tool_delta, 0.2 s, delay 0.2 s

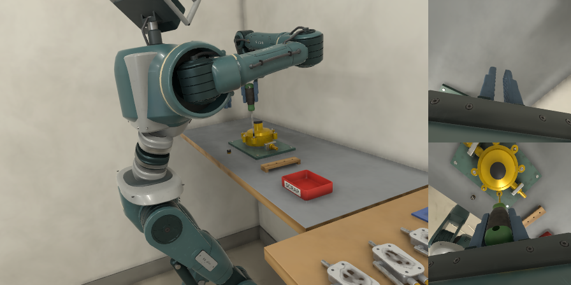R 116 171 1078, 1 100 -2, 97 -1 -25, 31. L 39 249 1446, 0 100 0, 73 0 68, 15. Base. Camera 380, -3 29 96, 99 11 0

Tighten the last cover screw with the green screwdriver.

R500500503501499560469 L500500501
